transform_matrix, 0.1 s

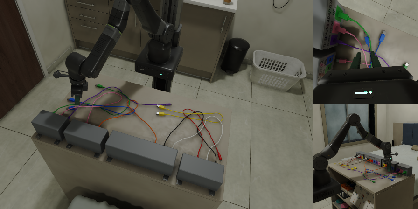R 612 -252 923, 8 -15 -99, -90 -44 -1, 30. Base. Camera 1232 287 1739, -66 -15 -74, -30 95 7
matrix: 0.429 -0.900 0.080 0.612 -0.887 -0.436 -0.152 -0.252 0.171 -0.005 -0.985 0.923; gripper: 0.030
base: 0.000 0.000 0.000

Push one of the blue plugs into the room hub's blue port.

matrix: 0.194 -0.980 0.030 0.591 -0.966 -0.197 -0.170 -0.289 0.173 0.004 -0.985 0.920
